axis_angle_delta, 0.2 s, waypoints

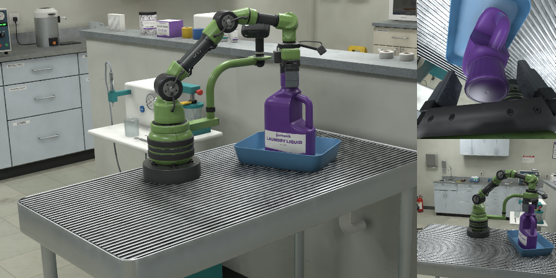R 160 350 267, 0 0 -100, 79 -61 0, 94. Camera 1646 -1213 649, -75 62 -25, 64 76 -3

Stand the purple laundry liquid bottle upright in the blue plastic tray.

position: 0.0 0.0 1.5
